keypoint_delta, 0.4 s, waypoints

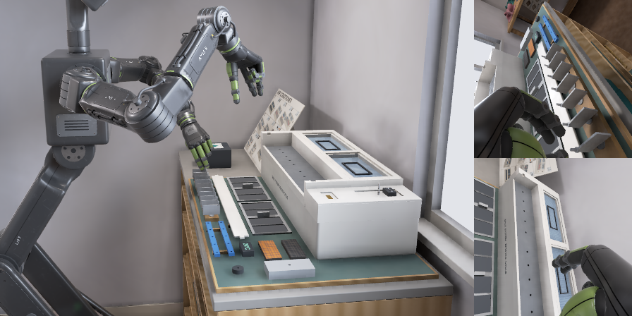R 28 243 1519, 24 97 -9, 46 -3 89, 96, tips 15 -12 123, 23 106 124, 6 106 125, -10 40 66, -22 39 59. L -107 533 1880, 41 91 3, -20 6 98, 13, tips 15 -33 124, 24 -61 125, 6 -61 125, -10 -40 66, -21 -39 59. Base. Camera 639, 0 26 97, 100 -1 0

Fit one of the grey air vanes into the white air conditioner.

Rt500500500i500500500m500500500r500500500l501499500 L498522496502499500502498491t500500500i500500500m500501499r500500499l501501500 B500500500
